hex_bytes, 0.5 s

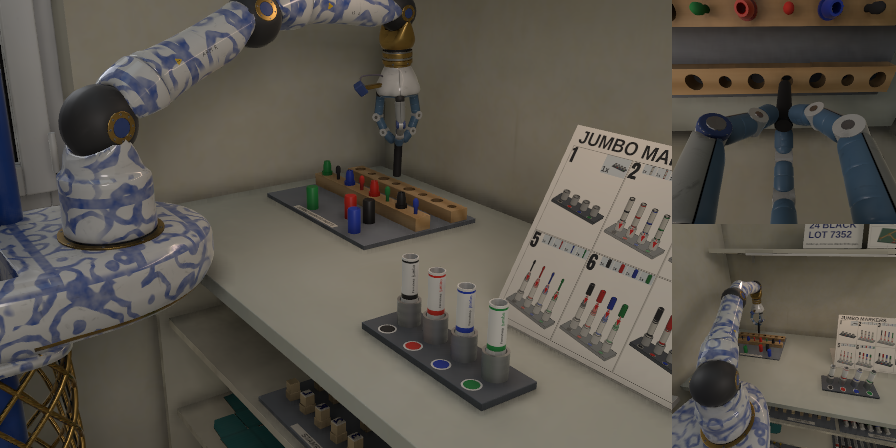R 123 388 1589, 3 100 5, -3 -5 100, 12, tips 0 -14 146, 12 7 146, -13 7 146. Base. Camera 522, 0 34 94, 100 1 0

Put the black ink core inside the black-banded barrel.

8543085AD800800800FFF80081C7EF7DE7EA7E88297ED7E5800800800
